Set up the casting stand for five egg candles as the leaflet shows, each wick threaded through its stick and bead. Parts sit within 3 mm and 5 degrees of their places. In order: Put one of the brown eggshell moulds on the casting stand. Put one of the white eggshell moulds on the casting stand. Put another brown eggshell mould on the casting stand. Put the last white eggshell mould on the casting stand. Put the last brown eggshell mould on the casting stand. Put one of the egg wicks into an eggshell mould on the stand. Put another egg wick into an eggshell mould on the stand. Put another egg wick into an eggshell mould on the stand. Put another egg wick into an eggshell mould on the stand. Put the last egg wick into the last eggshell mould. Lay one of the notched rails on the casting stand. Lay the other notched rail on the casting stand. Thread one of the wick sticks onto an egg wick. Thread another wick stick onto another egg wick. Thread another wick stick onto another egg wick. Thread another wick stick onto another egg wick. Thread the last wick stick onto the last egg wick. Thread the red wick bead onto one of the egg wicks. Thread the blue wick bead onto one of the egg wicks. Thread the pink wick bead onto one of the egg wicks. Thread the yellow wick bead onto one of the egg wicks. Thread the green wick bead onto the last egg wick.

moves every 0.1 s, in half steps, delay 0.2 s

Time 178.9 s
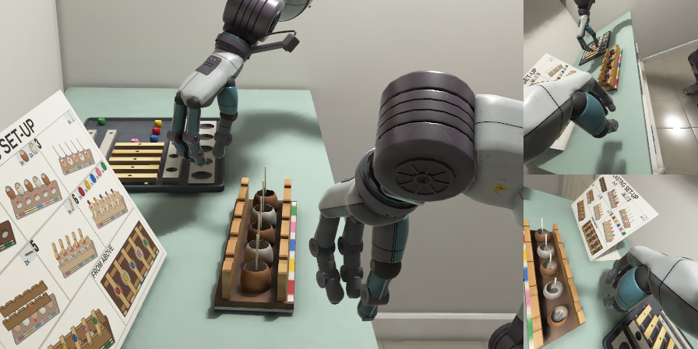C522 R475607541500600498429499430025t521535653i534581654m509580654e541523661 L527601418500600500541500409020t521462653i530422655m506422654e644562388

R443520546500464500500
R445518544500464500500
R445520544500464500500
R445520544500464500500e489532474
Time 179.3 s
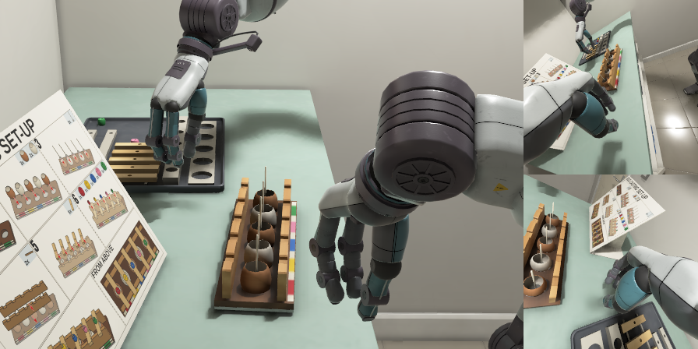C522 R462611551500600499451499413025t521535653i534581654m509580654e540524660 L527601418500600500541500409020t521462653i530422655m506422654e644562388

R445520544500464500500e485532466
R445518544500464502500e481532457
R449520540502464502500
R451516537502468502500
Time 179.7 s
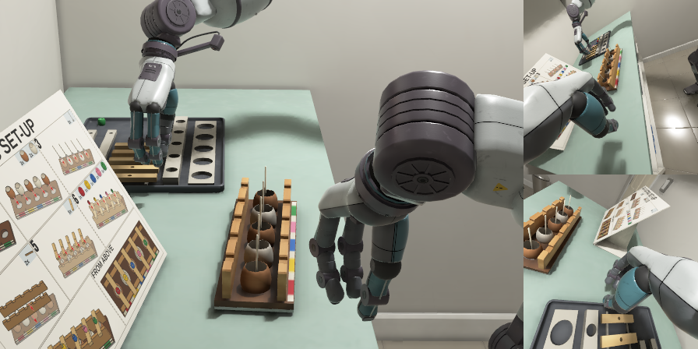C522 R450616561501600499476499403025t521535653i534581654m509580654e537532652 L527601418500600500541500409020t521462653i530422655m506422654e644562388

R461514531502474500500 L500500500500502500500
R469512525502480500500
R477508517502486500500 L500500500500500500500
R488504510502492500500
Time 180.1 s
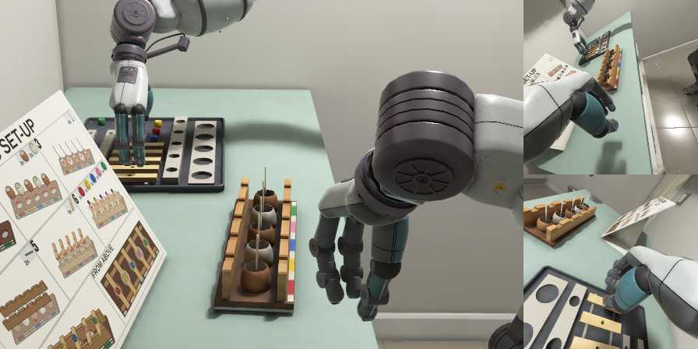C522 R441619569500600498498498400025t521535653i534581654m509580654e533537641 L527601418500600500540500408020t521462653i530422655m506422654e643562388

R496502504
R498500502
R498500500502500502500
R500500500
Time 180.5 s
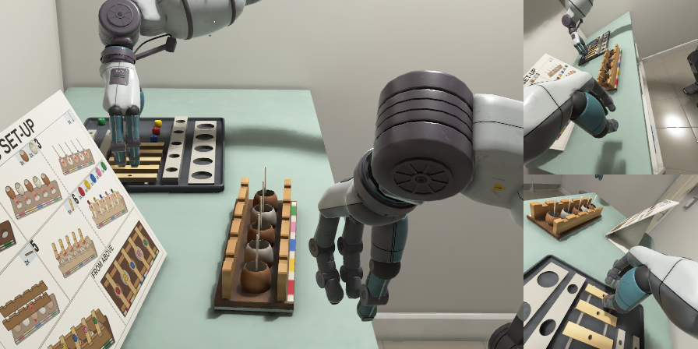C522 R438620570500600499504499400025t521535653i534581654m509580654e532537638 L527601418500600500541500409020t521462653i530422655m506422654e643562388

hold
hold
hold
R500508500
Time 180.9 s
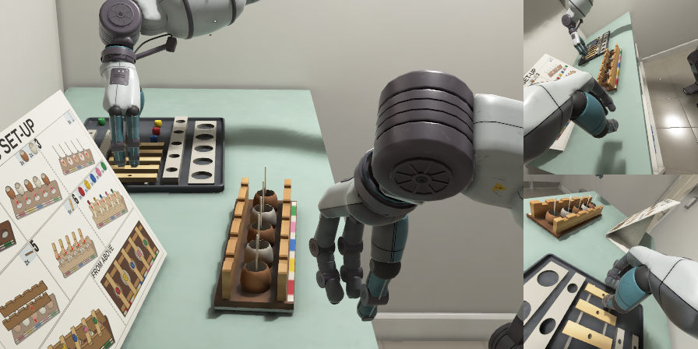C522 R438620570500600500504500400025t521535653i534581654m509580654e532537638 L527601418500600500541500409020t521462653i530422655m506422654e643562388

R500516500500498498500
R500528498
R498534498
R500534498
R500526500
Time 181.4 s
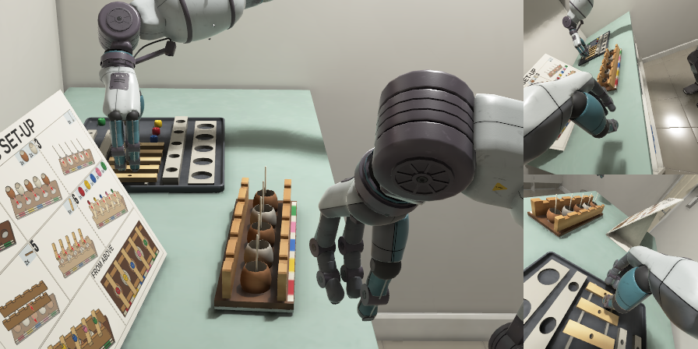C522 R438624570501600499505499400025t521535653i534581654m509580654e532540635 L527601418500600500541500409020t521462653i530422655m506422654e643562388

R500516500
R500512500t500502500i500499500m500498500e498498496
Rt500505500i500496500m500495500
R500504500t500505500
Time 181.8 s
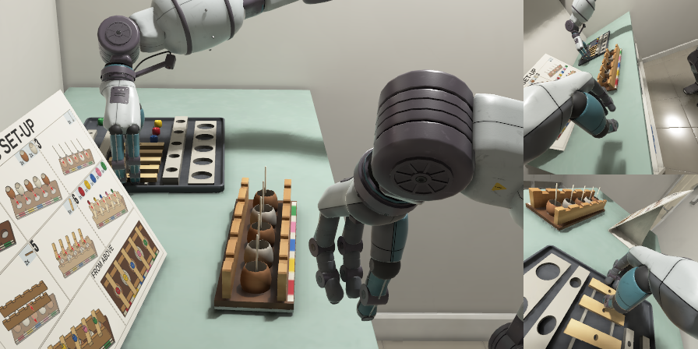C522 R438629570500600499505499400025t521535653i534581654m509580654e531542633 L527601418500600500541500409020t521462653i530422655m506422654e643562388

Rt500505500i500496500m500495500
R500500500t500499500i500496500m499500500
Rt500503499i500499500m500499499
Rt501508497i499498499m500497498
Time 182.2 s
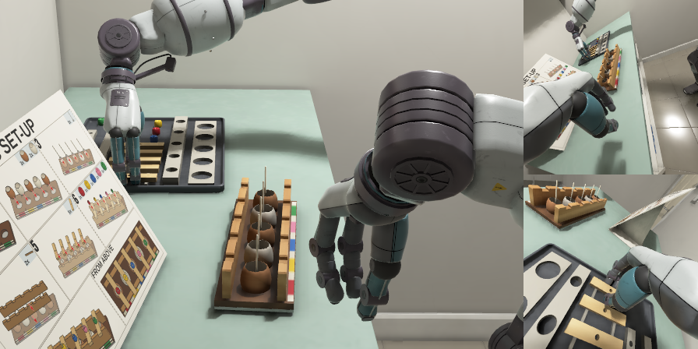C522 R438630570500600500504500400017t521539654i534577655m509576655e531542633 L527601418500600500541500409020t521462653i530422655m506422654e643562388

Rt501513497i499497499m500494498
Rt501512497
Ri499495498
hold
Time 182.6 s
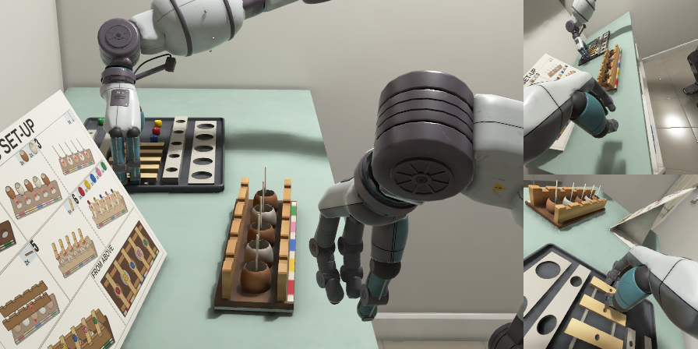C522 R438630570500600500504500400015t522541653i533577655m509576655e531542633 L527601418500600500541500409020t521462653i530422655m506422654e643562388

hold
R500494500
R502484498
R506474492
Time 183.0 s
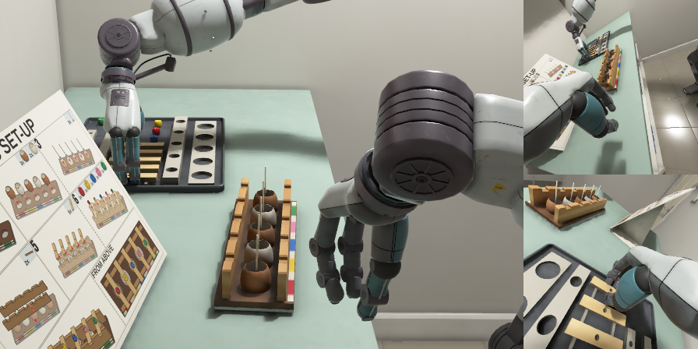C522 R438630570500600500505500400015t522541653i533577654m509576655e531542633 L527601418500600500541500409020t521462653i530422655m506422654e643562388

R511466482
R519462469
R529460455500502500500
R540464437e503476524
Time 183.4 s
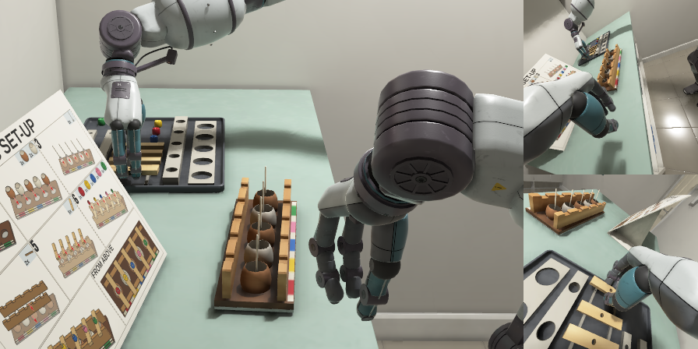C522 R440624567500600500504500400015t522541653i533577654m509576655e532538637 L527601418500600500541500409020t521462653i530422655m506422654e643562388

R546466427500502500500e501474518
R553472416e500480508
R557478412498502500500e498486502
R557480410e496486496
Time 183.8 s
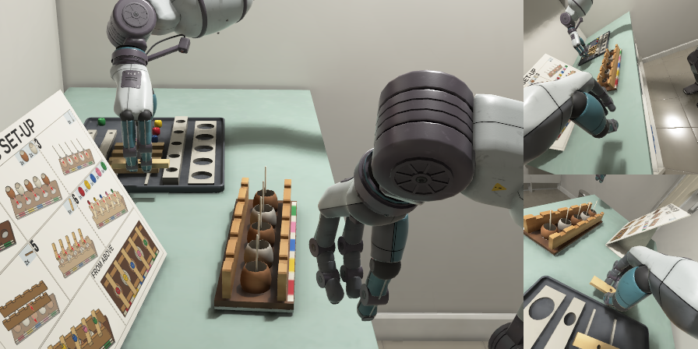C522 R449616553500600500503500400015t522541653i533577654m509576655e532533641 L527601418500600500541500409020t521462653i530422655m506422654e643562388

R557478412498502500500e492486490
R557478412500504498500e490486484
R557480410e489486478
R559480408498502500500e487484474
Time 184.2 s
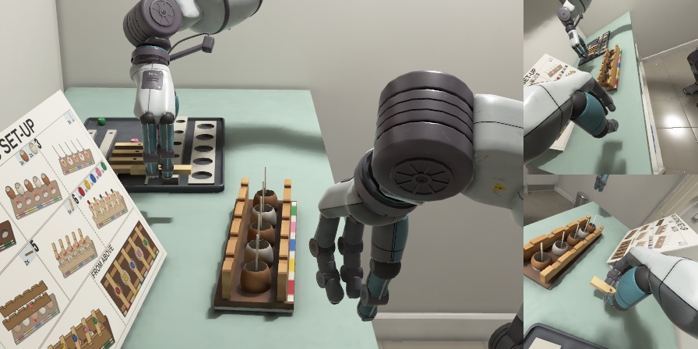C522 R461611534500600500501500400015t522541653i533577654m509576655e530530639 L527601418500600500541500409020t521462653i530422655m506422654e643562388

R557478410e485482472
R557478412500502500500e485482464
R557480412e483484459
R557476410498502500500e483480455
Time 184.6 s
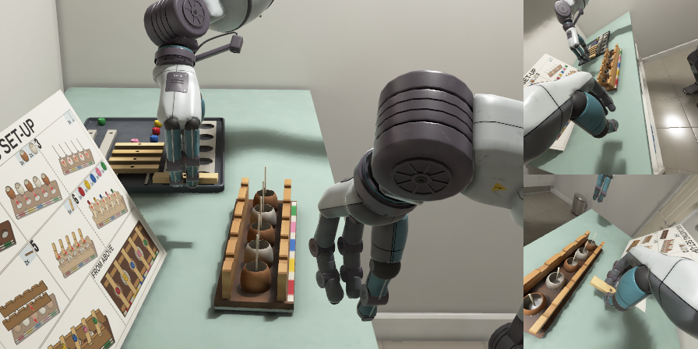C522 R474607514500600500499500400015t522541653i533577654m509576655e527526632 L527601418500600500541500409020t521462653i530422655m506422654e643562388

R557482410498504500500e483482451
R557478410e486480446
R557480412500502500500t500510497m499494497e486482442
R550488421e488486444
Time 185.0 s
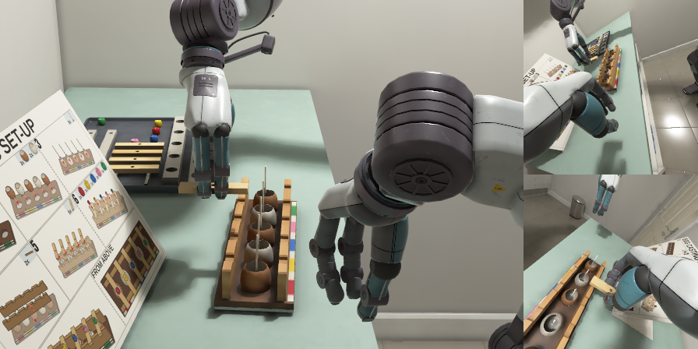C522 R486603494500600500497500400015t522541653i533577654m509576655e523521621 L527601418500600500541500409020t521462653i530422655m506422654e643562388

R544500431500502500500e490494450
R534502445e493496460
R527508459e497500468
R517514474
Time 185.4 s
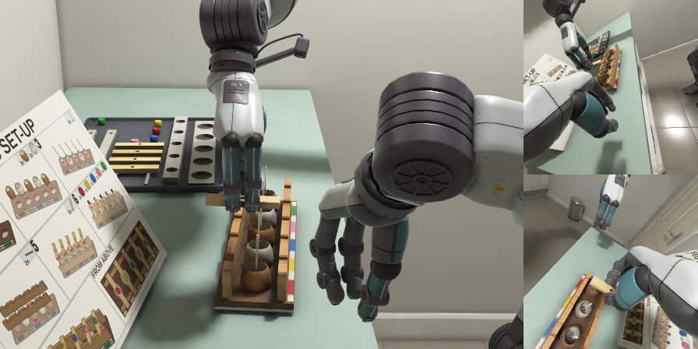C522 R497601477500600500495500400015t521540653i533577654m509576654e521519609 L527601418500600500541500409020t521462653i530422655m506422654e643562388

R508518488
R502518496
R500512498 L500500500
R500508500
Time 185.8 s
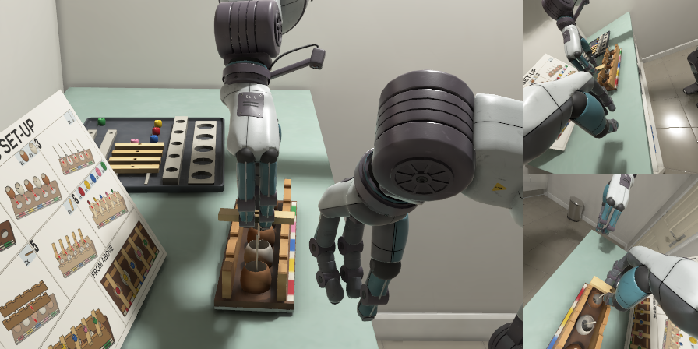C522 R500604473500600500495500400015t521540653i533577654m509576654e521521606 L527601418500600500541500409020t521462653i530422655m506422654e643562388

hold
R500504500
hold
hold
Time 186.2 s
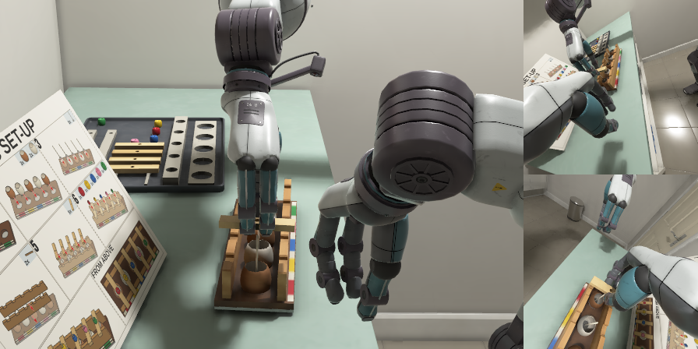C522 R500605472500600500495500400015t521540653i533577654m509576654e521522606 L527601418500600500541500409020t521462653i530422655m506422654e643562388

hold
Rt499510497i500496499m500495498
hold
hold
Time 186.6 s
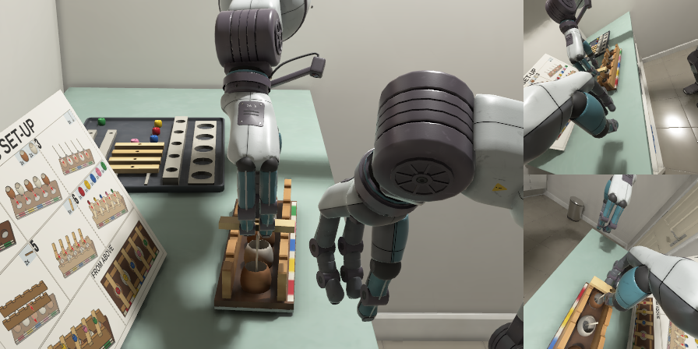C522 R500606472500600500495500400015t521540653i533577654m509576654e521522606 L527601418500600500541500409020t521462653i530422655m506422654e643562388

R500504502498498500500
R500510502498496500500
R500516502498496500500
R500520500
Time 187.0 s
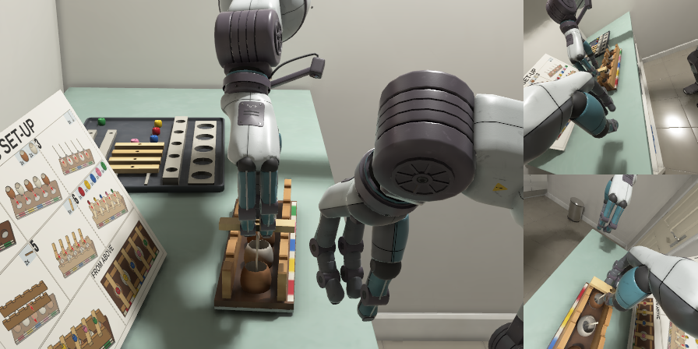C522 R500607473500600499497499400015t521541653i533577654m509576654e521523606 L527601418500600500541500409020t521462653i530422655m506422654e643562388

R500524500
R502528498500498500500
R500532500e500512494
R500534500
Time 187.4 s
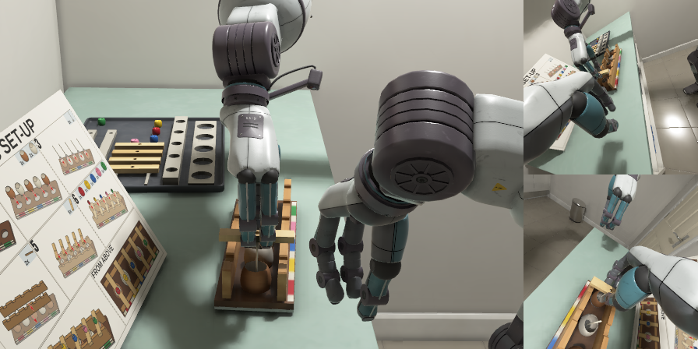C522 R500613472501600499499499400015t521541653i533577654m509576654e522527606 L527601418500600500541500409020t521462653i530422655m506422654e643562388

R498530500
R500524500
R500516502
R500510502
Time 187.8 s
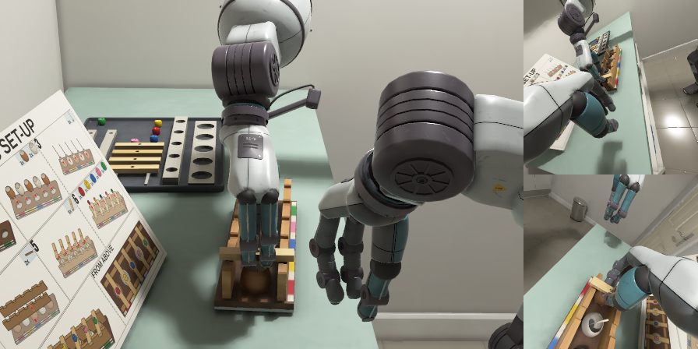C522 R500618473500600499499499400015t521540653i533577654m509576654e522530604 L527601418500600500541500409020t521462653i530422655m506422654e643562388

R500506500
hold
hold
Rt500508498i500497499m500496499
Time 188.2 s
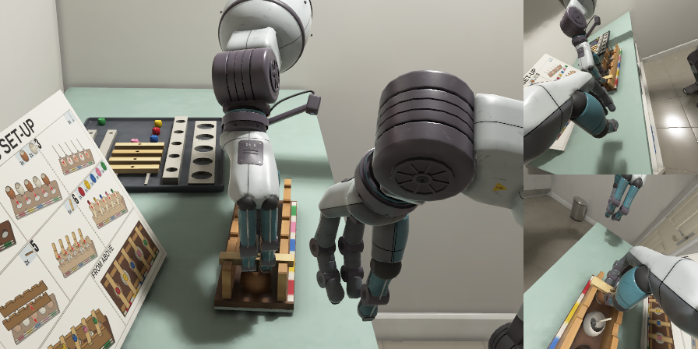C522 R500620473500600499499499400017t520539653i534577654m509577654e522531604 L527601418500600500541500409020t521462653i530422655m506422654e643562388

Rt500503500i500499500m500499500
Rt500499500i500501500m500501500
hold
Rt500499500i500501500m500501500
Ri500501500m500501500
Rt500498500i500502500m500502500
R500498500m500502500
R500492500i500501500m500502500
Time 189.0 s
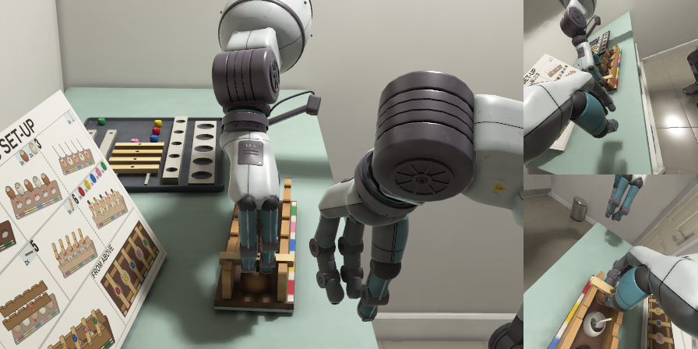C522 R500620473500600499499499400021t520537653i534579654m509579654e522531604 L527601418500600500541500409020t521462653i530422655m506422654e643562388

R500482500t501499500
R500466500t501499500m500501500
R500452502t501499500e496468508
R498438506i500501500e496460512
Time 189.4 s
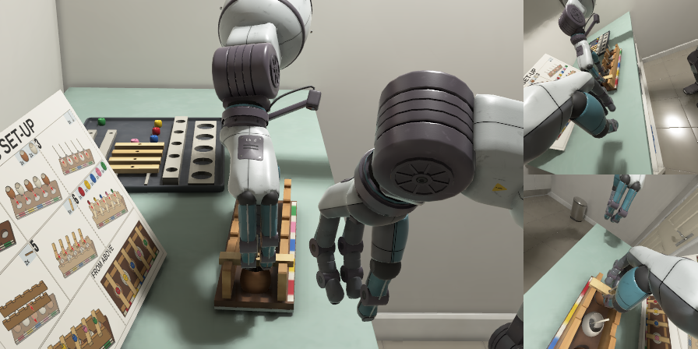C522 R500614473500600498499498400023t521536653i534580654m509580654e522529605 L527601418500600500541500409020t521462653i530422655m506422654e643562388

R494430510e497460518
R489434522500500500500
R479446537
R468468553
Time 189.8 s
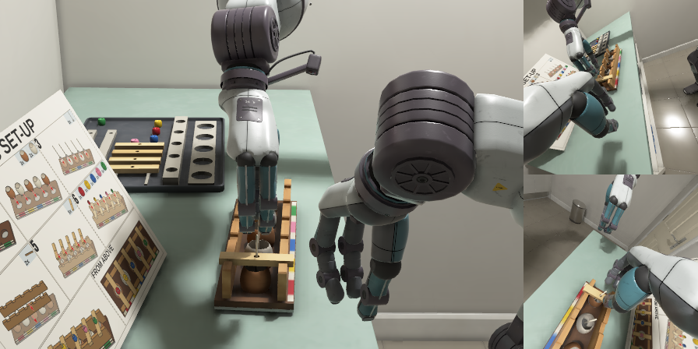C522 R499601475500600498499498400024t521536653i534581654m509580654e521520609 L527601418500600500541500409020t521462653i530422655m506422654e643562388

R462486567500498498500e508496550
R454506581
R447514586
R447524590502498500500e516520557
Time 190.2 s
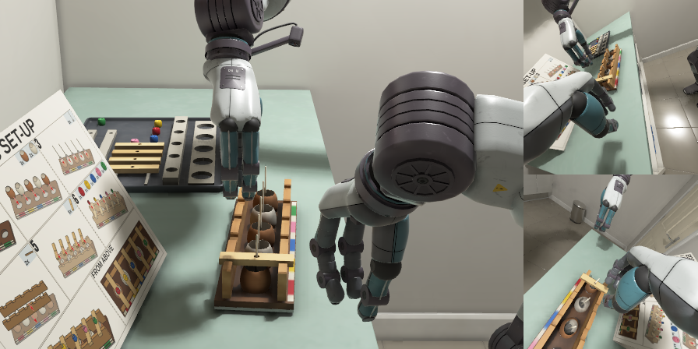C522 R489598492500600498499498400024t521536653i534581654m509580654e523520621 L527601418500600500541500409020t521462653i530422655m506422654e643562388

R447524592e516514553
R447520590e518514551
R447522590500498498500e519518545
R447526592e517518541
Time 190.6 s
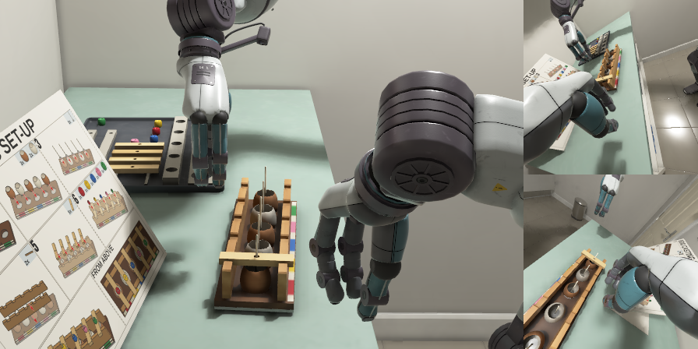C522 R479602509499600499500499400025t521536653i534581654m509580654e527524633 L527601418500600500541500409020t521462653i530422655m506422654e643562388

R447524592502498500500
R447522590
R447522590e515514526
R447524592e513512522
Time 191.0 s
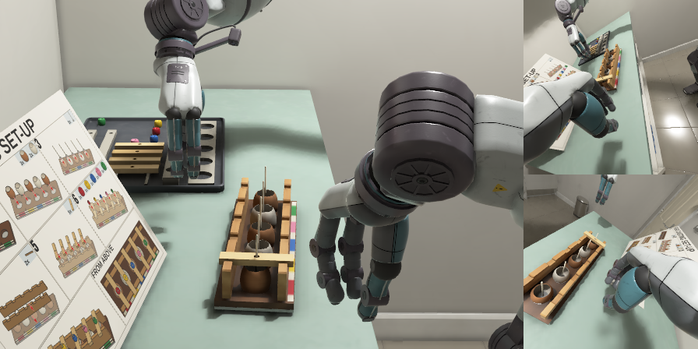C522 R467607529500600499502499400025t521536653i534581654m509580654e531528642 L527601418500600500541500409020t521462653i530422655m506422654e643562388

R447522590500498500500e509512518
R447524590e508514512
R447524590502498500500e506514508
R445520590e504512502
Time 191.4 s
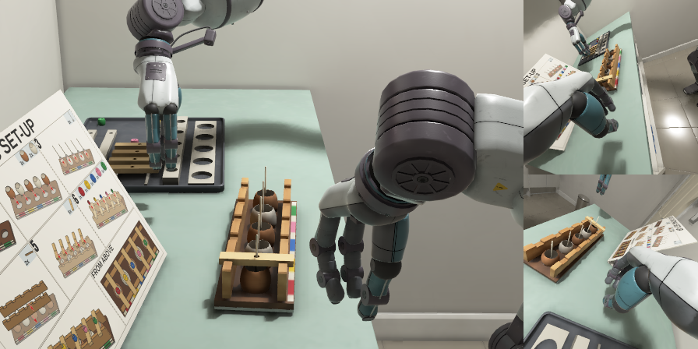C522 R456613550500600499503499400025t521536653i534581654m509580654e534531646 L527601418500600500541500409020t521462653i530422655m506422654e644562388

R449526591e500514496
R451522585502498500500e498512490
R456516575e494510484
R464516561e494510484
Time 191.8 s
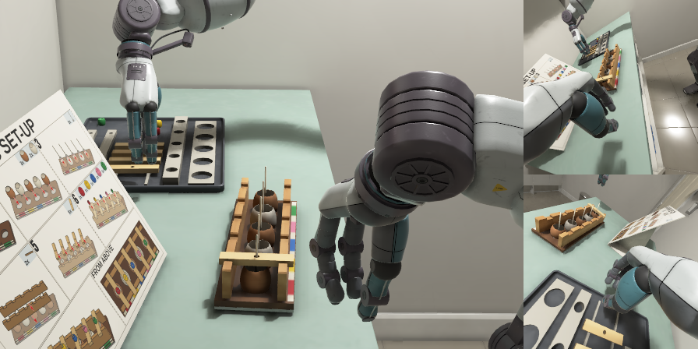C522 R443617571500600499505499400025t521536653i534581654m509580654e534534645 L527601418500600500541500409020t521462653i530422655m506422654e643562388

R473514549e494508484
R481510531e494504488
R487502518
R496502508
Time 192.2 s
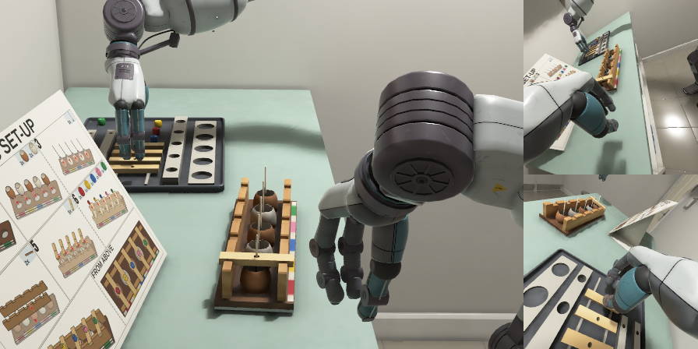C522 R438620580500600499505499400025t521536653i534581654m509580654e533536642 L527601418500600500541500409020t521462653i530422655m506422654e643562388

hold
hold
hold
R500502500
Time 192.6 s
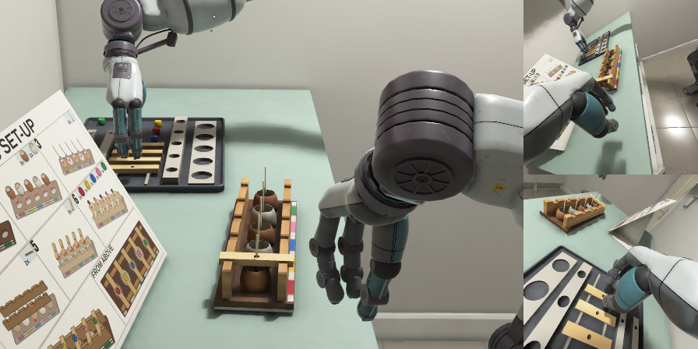C522 R438620581500600500504500400025t521536653i534581654m509580654e533536642 L527601418500600500541500409020t521462653i530422655m506422654e643562388

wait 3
R500508502
R498518502
R498532502
R498536500500498500500
